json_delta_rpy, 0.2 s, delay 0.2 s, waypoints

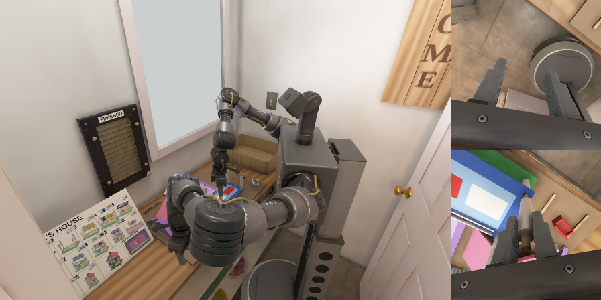R 398 6 229, 0 0 -100, -31 95 0, 17. L 449 369 242, 0 -1 -100, -11 -99 1, 46. Base. Camera 217 827 924, 16 -86 -48, -98 -18 -1

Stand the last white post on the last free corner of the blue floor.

{"right": {"position": {"x": -0.8, "y": -0.5, "z": -13.6}, "rotation": {"roll": 0.1, "pitch": -0.3, "yaw": 0.0}, "grip": 0.08}, "left": {"position": {"x": -0.5, "y": 0.1, "z": 0.1}, "rotation": {"roll": 0.1, "pitch": 0.1, "yaw": 0.0}}}
